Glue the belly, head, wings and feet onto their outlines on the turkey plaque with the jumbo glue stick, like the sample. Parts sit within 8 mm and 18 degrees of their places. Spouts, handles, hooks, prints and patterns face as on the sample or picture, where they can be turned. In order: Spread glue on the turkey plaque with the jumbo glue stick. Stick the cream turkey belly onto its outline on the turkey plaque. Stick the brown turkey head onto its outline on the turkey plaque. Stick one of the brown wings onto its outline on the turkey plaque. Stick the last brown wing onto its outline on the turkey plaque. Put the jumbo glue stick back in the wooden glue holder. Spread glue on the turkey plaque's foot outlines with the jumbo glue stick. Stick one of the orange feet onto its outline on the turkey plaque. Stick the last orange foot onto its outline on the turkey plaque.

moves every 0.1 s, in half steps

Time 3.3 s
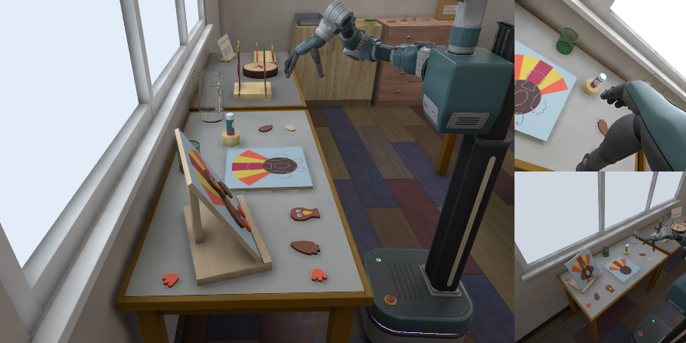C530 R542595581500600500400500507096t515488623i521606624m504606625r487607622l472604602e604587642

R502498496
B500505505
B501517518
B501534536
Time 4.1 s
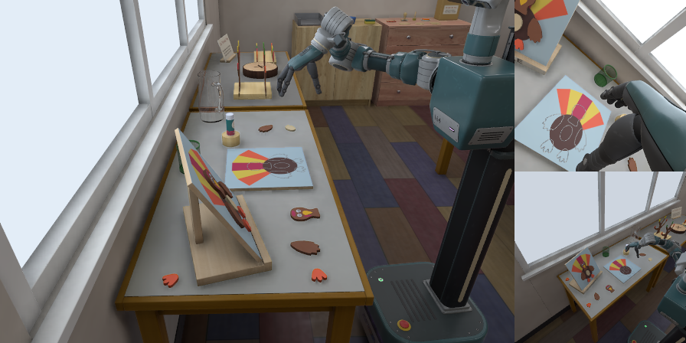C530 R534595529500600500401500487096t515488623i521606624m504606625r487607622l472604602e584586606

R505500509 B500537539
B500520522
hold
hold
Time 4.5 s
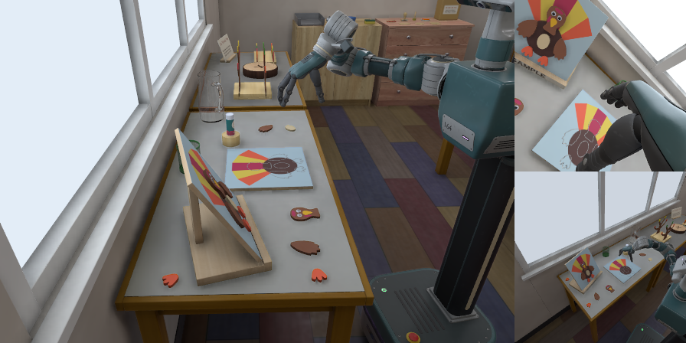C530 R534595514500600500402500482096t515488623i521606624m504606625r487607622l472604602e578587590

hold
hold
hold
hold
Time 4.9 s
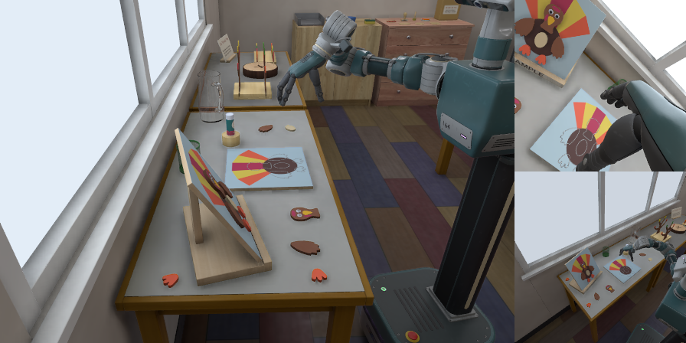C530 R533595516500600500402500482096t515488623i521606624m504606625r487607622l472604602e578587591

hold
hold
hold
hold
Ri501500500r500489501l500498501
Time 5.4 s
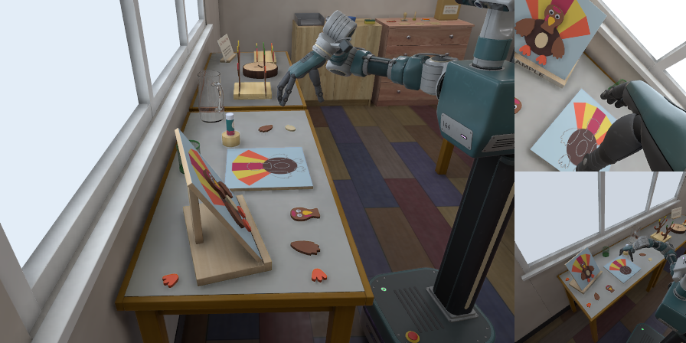C530 R533595516500600499402500482096t515488623i521606624m504606625r487607622l472604602e578587591

Ri502500500m501500500r500458494l502476507
Ri502500500m502500500r502437467l506446496
Rm502500500r503451448l507440468
Rl505463455
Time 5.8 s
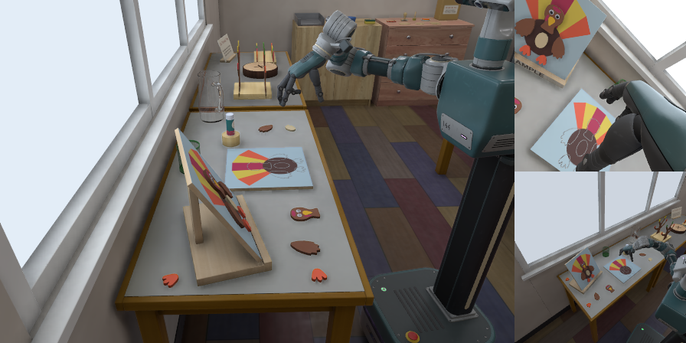C530 R533595516500600499402500482096t515488623i523605624m506606625r489542590l477549596e578587591

Rl501490466
Rl500500486
Ri500498501r500500495l500501494
R493500510500504500500t500506501i500491501m500494500
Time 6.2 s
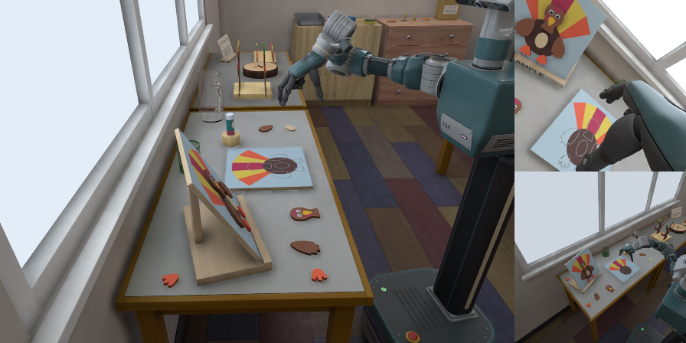C530 R533595516500600499402500482096t515488623i523605624m506606625r490540570l478538563e578587591

R477504529500508500500t500511501i500486501m500488500
R457514557501514498500t500512501i501488500m500488500
R439524579502520501500t500513500i501490500m500488500
R427532593502524501500t500512500i500489500m500488500
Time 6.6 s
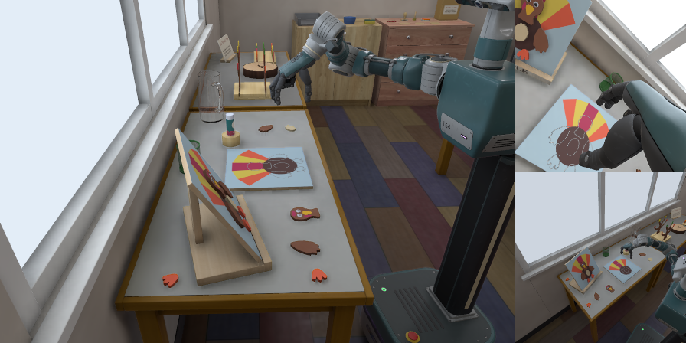C530 R527597524501600500401501489078t515500624i524591626m506594625r490540566l479539560e582588594

R425536597502526501500t500513500i500489500m500488500
R425538597500526500500t500502500i500501500m500499500
R424538596499526502500t500510499i500497499m500496499r500501499l500500499
R424538596501526503500t500501500i500497500m500497500r500501500e514504512
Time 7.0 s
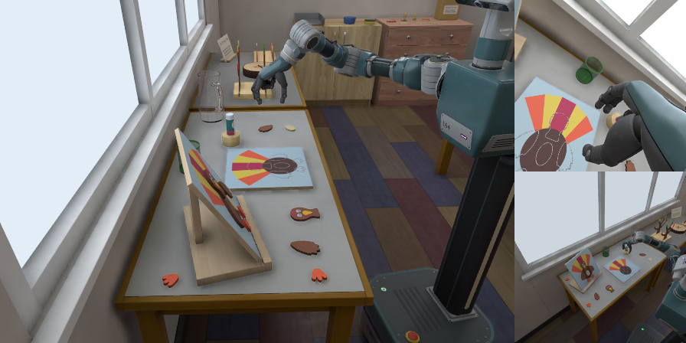C530 R511605544501600500400501506058t515511624i524583626m506584625r490540566l479539560e587591599

R424540596502526501500t500504500i500495500m500495500
R424538596502526501500t500502500i500499500m500499500
R425542594502526501500t501514498i499494499m500494499r500500498l501500499
R425542594501526503500t500501500i500499500m500498500r500499500l501500501
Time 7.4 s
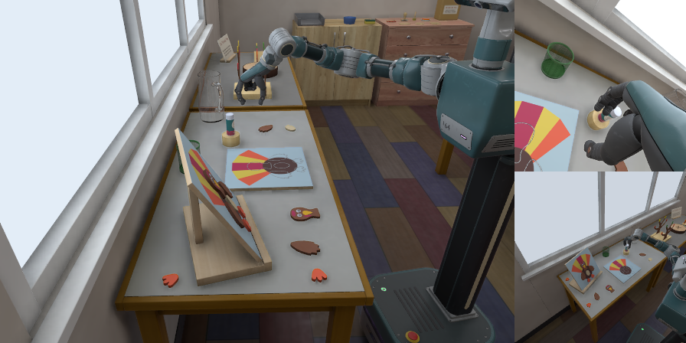C530 R496613564501600500403501524047t515516624i524578625m506580625r490541566l478539559e586592598

R425544594501526503500t500506500i500496500m500496500r500500499l501500500
R425546593501524503500t499494501i500503501m500501501r500500501l500500501
R426548591502524501500i500502500
R438548576502520501500
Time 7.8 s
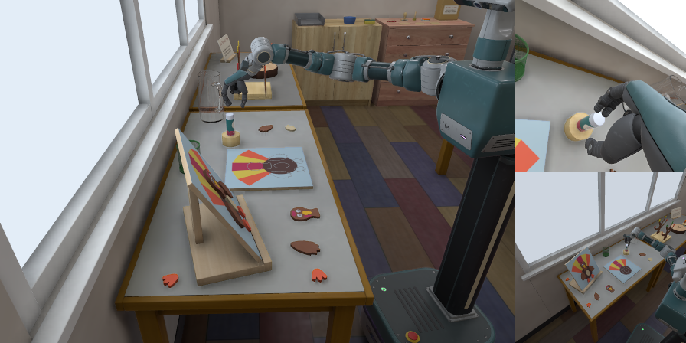C530 R480622583501600499409501541042t515520624i523576626m506577625r490540566l479539559e580594592

R457546552501516503500
R478532527
hold
R501500498
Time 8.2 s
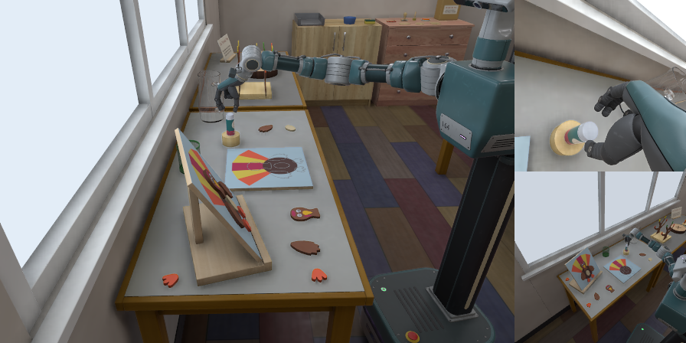C530 R472631594501600499413501549046t515517624i523577625m506577626r490540566l479539560e576596587

R502498496502500501500
hold
hold
hold
hold
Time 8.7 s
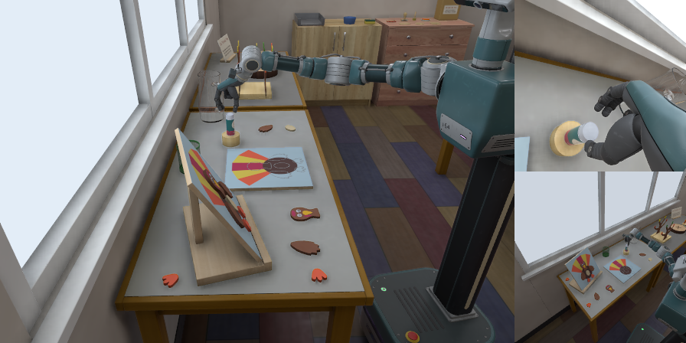C530 R472631594500600500413500549046t515517624i523577625m506577626r490540566l479539560e576596587

R504496495
R506494496
hold
hold
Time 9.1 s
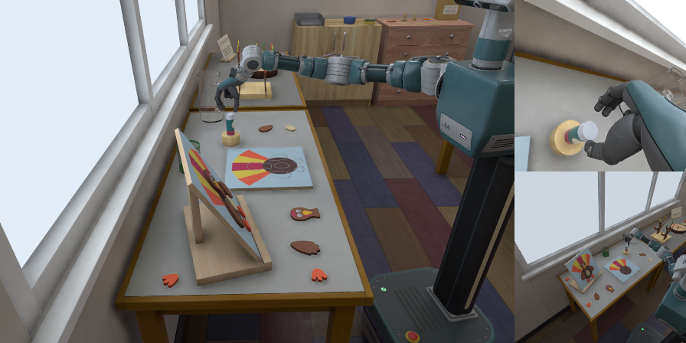C530 R472630593500600500413500549046t515517624i523577625m506577626r490540566l479539560e576596588

hold
R504506502t500502500i500498500m500498500
R506516505t501505499m500497499
R506530505t500502500m500498500e505508503
R504542502e500508500
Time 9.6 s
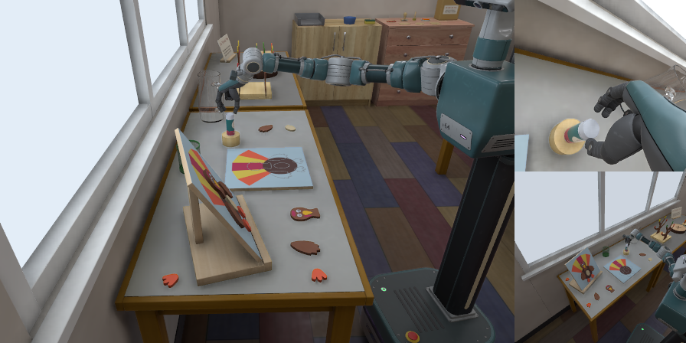C530 R473634594500600500413500549040t515520624i523576625m506575625r490540566l479539560e577597588

R504562497
R504576497t500499500
R504570497
R503554499t500502500i500498500m500497500
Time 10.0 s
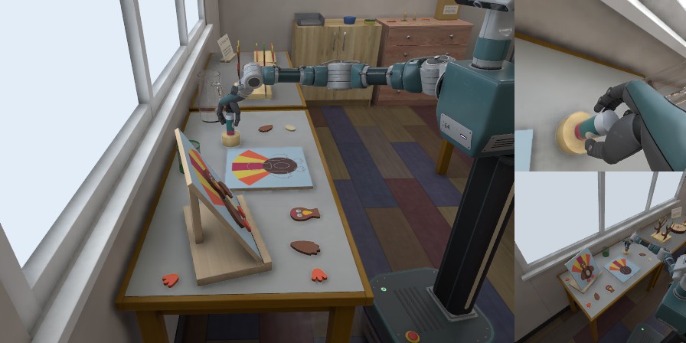C530 R473647594500600500413500549042t515519624i523576625m506575626r490540566l479539560e578601588

R503530499t500504500i500495500m500495500
R504512497t500504500m500494500
R504500497t500504500i500495500m500494500
Rt500504500i500496500m500494500
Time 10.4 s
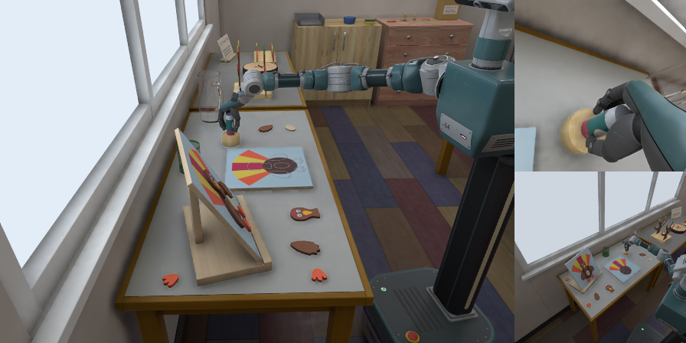C530 R473652594500600500413500549033t515522624i523571625m506570626r490540566l479539560e578603588

Rt500504500i500496500m500494500
Rt500501500i500495500m500497500
Rt500499500i500495500m500500499
Rt500501500i501500500m500498499
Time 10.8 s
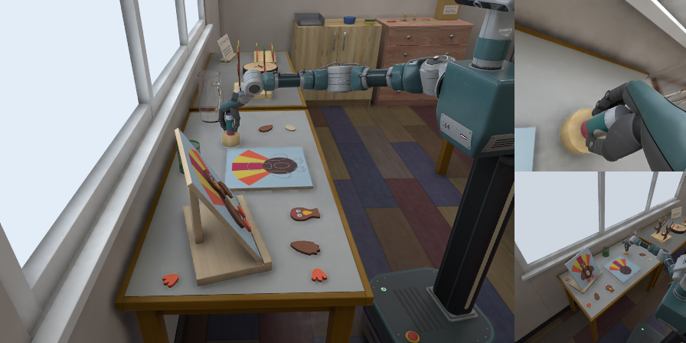C530 R473652594500600500413500549028t515523625i524565626m506565626r490540566l479539560e578603588

Rt501514497i499497499m500493498r500500499l500500499
Rt502523494i499492497m500489496r500500497l500500497
Rt502523493i498490497m500489495l501500497
R503490499t502523493i499489497m500488495r500500497
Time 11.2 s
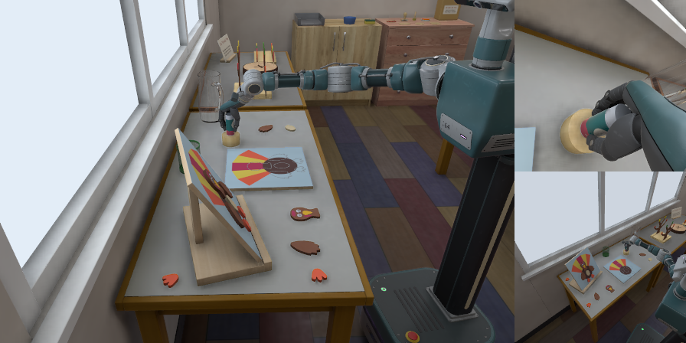C530 R473652594500600500413500549024t515526624i524565625m506564625r490540564l479539557e578603588

R503474499r500500497l501501497
R503454499t502523493i498489497m499487495
R504440497t502524493r500500497l500500498
R511438487t502526492i498488497r500500497l500500498
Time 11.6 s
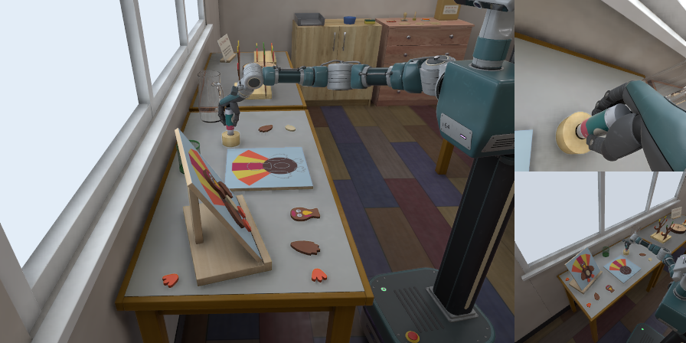C530 R473645595500600500413500549024t515526624i524565625m506564625r491540560l479540554e578601588

R523450471t502528490i498487496m500485494l500500498
R543468443t503530489i498486495m500485493r499501498l500501498
R569482414r499501498
R585490390t502529490m499484493l500501499e539502535
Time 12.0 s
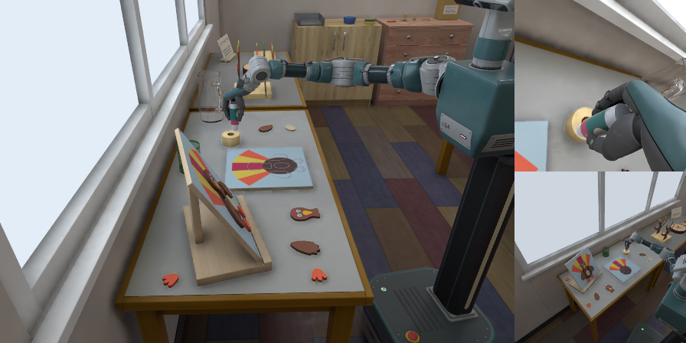C530 R478637587500600500413500549024t516526624i524565625m506564625r490541558l479540552e583599594

R592498385e531502527
R591504382r500501499l500501499e521502517
R590508384498498499500e512508508
R590512384e501510498
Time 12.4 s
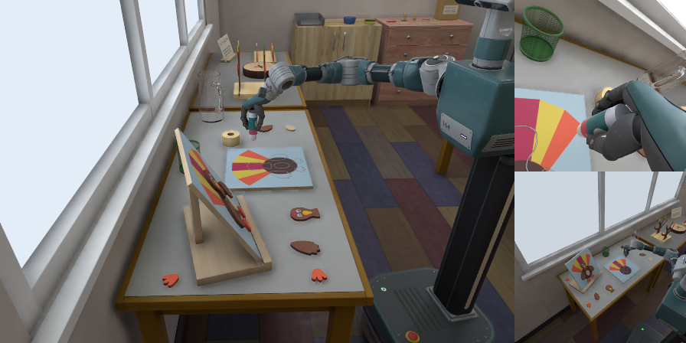C530 R498638562499600501413499549024t515526624i524565625m506564625r490542556l478542551e588600598

R590518384r500502499e494516490
R578528400e489520486
R556538427e491522487
R531534460
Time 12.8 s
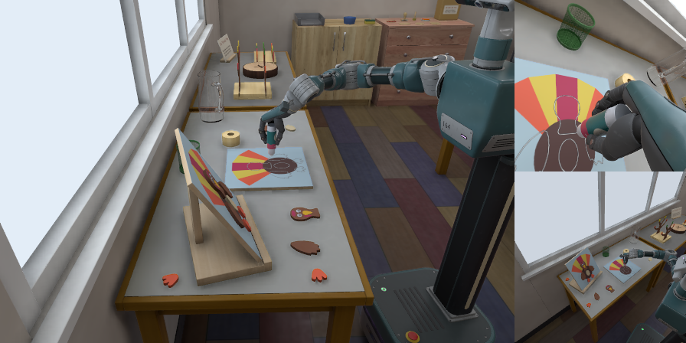C530 R513643542499600500412499548024t515526624i524565625m506564625r490543556l478542551e587603596

R516520481
hold
hold
hold
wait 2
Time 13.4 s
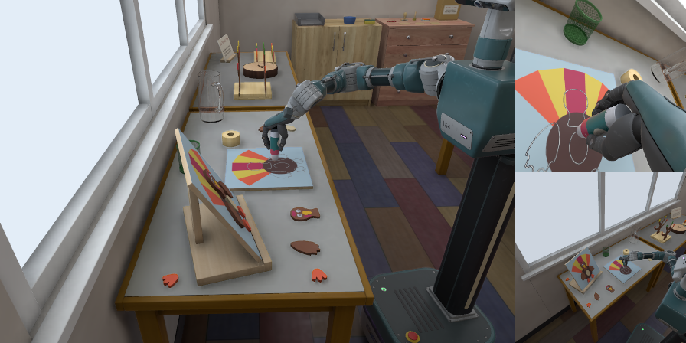C530 R515646540500600500412500548024t515526624i524565625m506564625r490543556l478542551e586605595

R501498498
R500498500
hold
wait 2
R505514498
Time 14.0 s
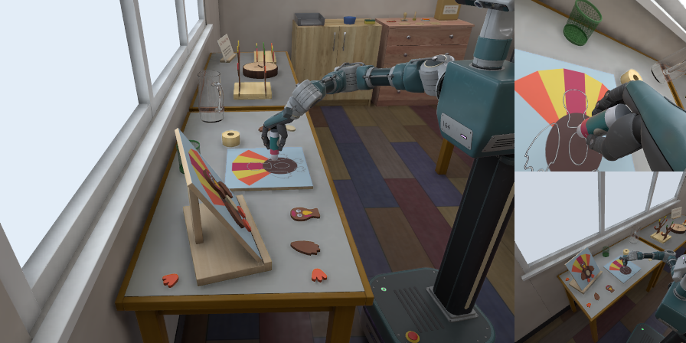C530 R514645540500600500412500548024t515526624i524565625m506564625r490543556l478542551e586605595

R507528499
R505532498
R504520497
R504510497
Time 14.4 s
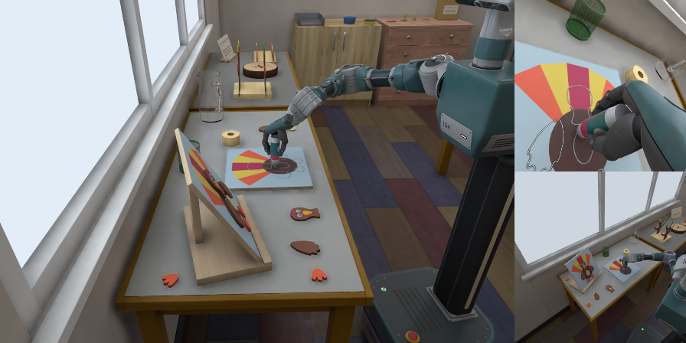C530 R515651540500600500412500548024t515526624i524565625m506564625r490543556l478542551e587606595

hold
R503502499
hold
hold
R511502510
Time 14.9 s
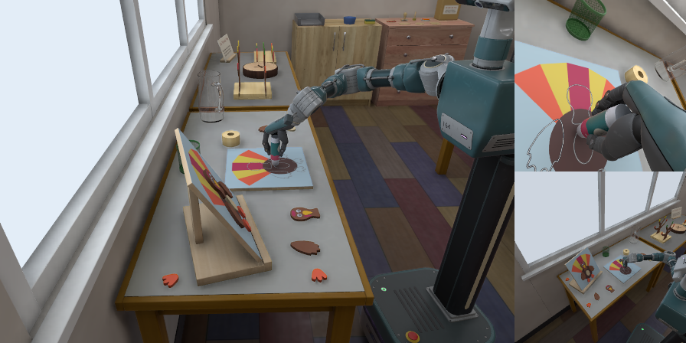C530 R515651540500600500412500548024t515526624i524565625m506564625r490543556l478542551e587606595

R521504521
R533504523
R538504514
R539504502
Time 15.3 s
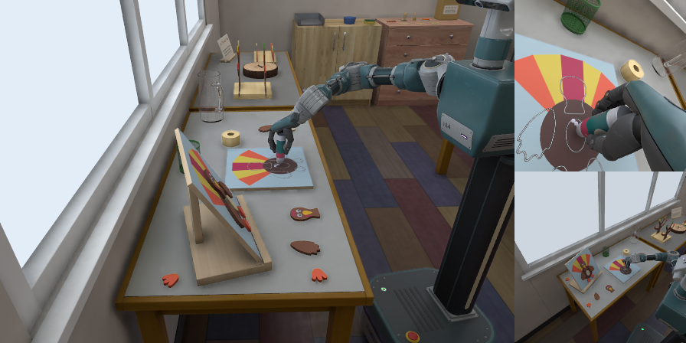C530 R520651544499600500412500548023t515526624i524565625m506564625r490543556l478542551e592605599

R538504494
R532504485
R521504479
R506504474
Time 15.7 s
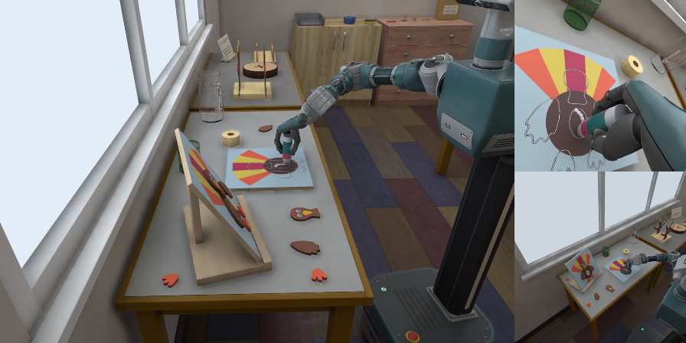C530 R525651542499600500412499548024t515526624i524565625m506564625r490543556l478542551e593605600

R494504472
R479504474
R469504481
R464504491
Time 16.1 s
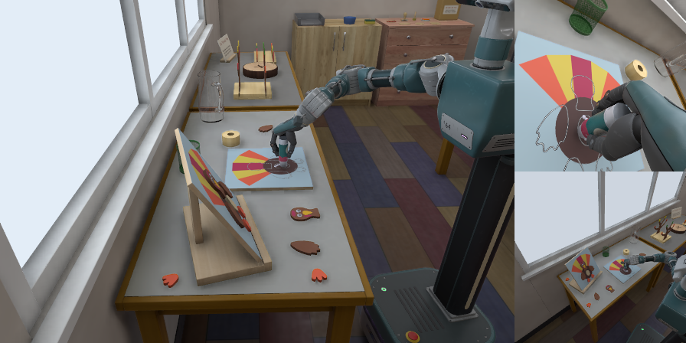C530 R521651538500600500412500548023t515526624i524565625m506564625r490543556l478542551e588607596

R468504502e490498493
R482504514e502492505
R502504519
R525504517
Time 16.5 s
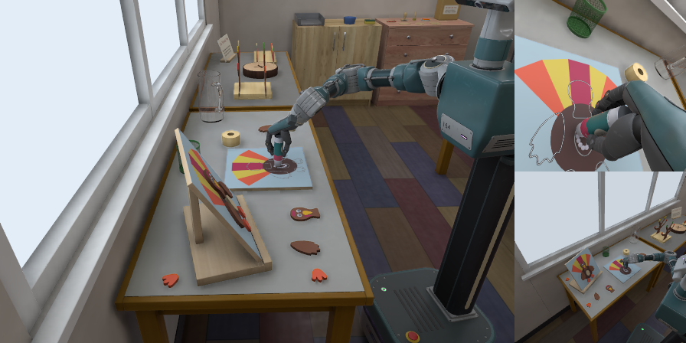C530 R518651540500600500412500548023t515526624i524565625m506564625r490543556l478542551e588606596

R539502510
R527492504
R499482502
R453482506
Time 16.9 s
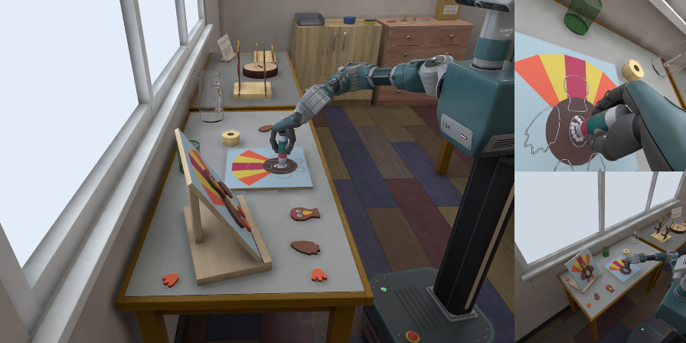C530 R521649542500600500412500548024t515526624i524565625m506564625r490543556l478542551e590605598

R421492510
R432508511
R464518505
R473514500
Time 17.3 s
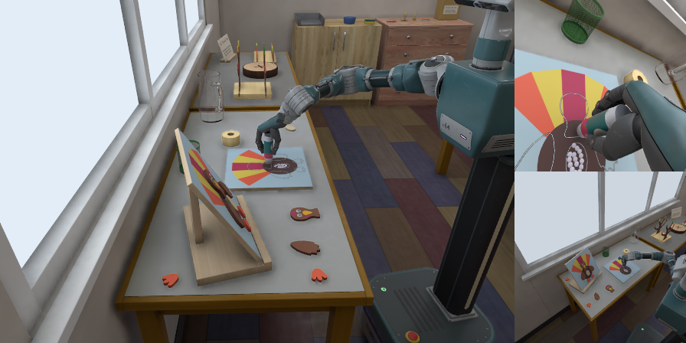C530 R509651544501600500412501548024t515526624i524565625m506564625r490543556l478542551e586607595

R463506498
R452504507e480498481
R450504516
R453504515
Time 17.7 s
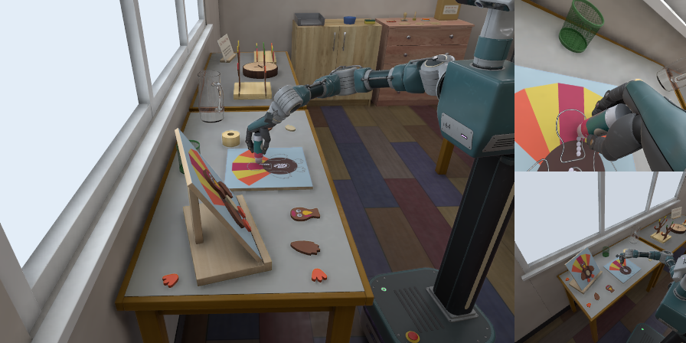C530 R500651545500600500412500548023t515526624i524565625m506564625r490543556l478542551e583606591

R458504504
R462504486
R468504469
R484504456
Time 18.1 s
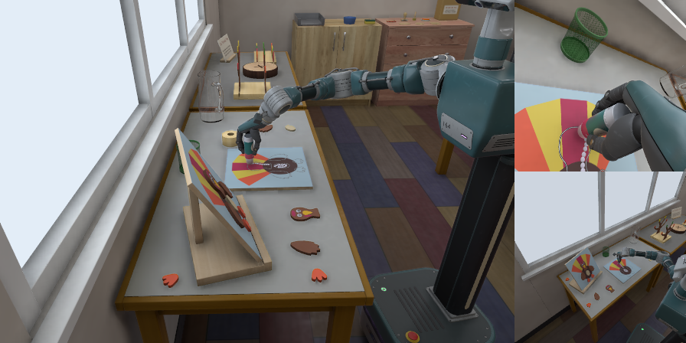C530 R492651543500600500412500548023t515526624i524565625m506564625r490543556l478542551e578607586

R500504451
R517504457
R530504466
R541504485
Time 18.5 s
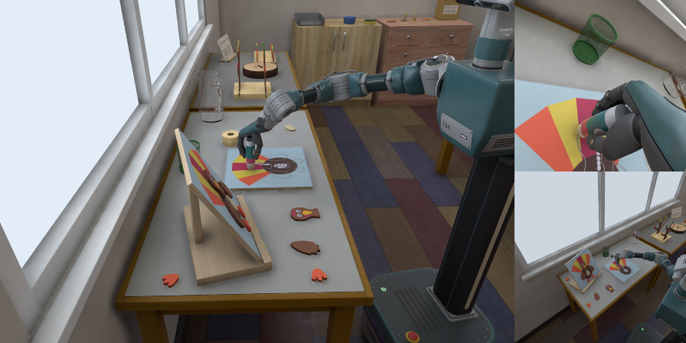C530 R494651535500600500412500548024t515526624i524565625m506564625r490543556l478542551e575609582

R547504501
R548504515e527494536
R551504523
R555504520
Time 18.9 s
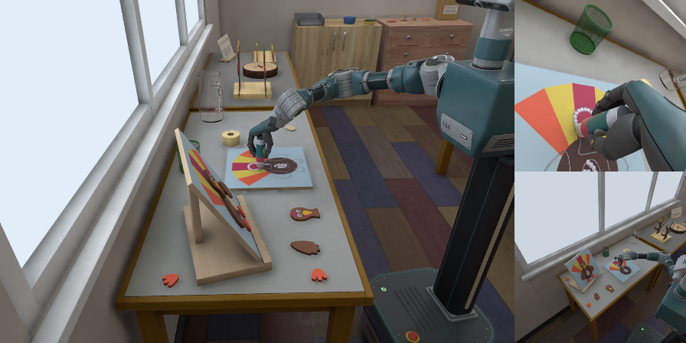C530 R503651538499600500412499548023t515526624i524565625m506564625r490543556l478542551e580608588

R549504513
R514504512
R477504515
R453504519
